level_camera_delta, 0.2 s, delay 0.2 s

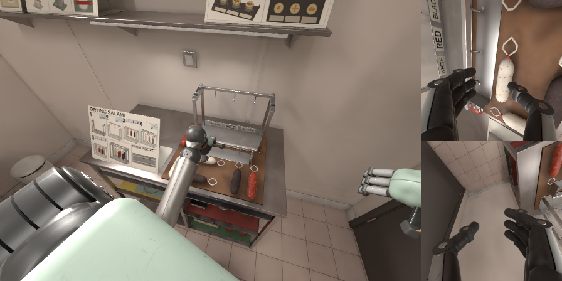R 451 391 190, 27 87 41, -84 1 55, 45, tips 0 -32 145, 23 31 146, 0 31 147, -23 31 146. L -13 619 526, 18 88 45, -22 48 -85, 58, tips 0 39 145, 23 -37 147, 0 -37 147, -23 -36 147. Base. Camera 1588, 0 72 69, 100 0 0

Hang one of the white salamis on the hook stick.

R500500500500500500501t500500500i500500500m500500500r500500500 L494512492499500501500t500500500i500500500m500500500r500500500 B500500500
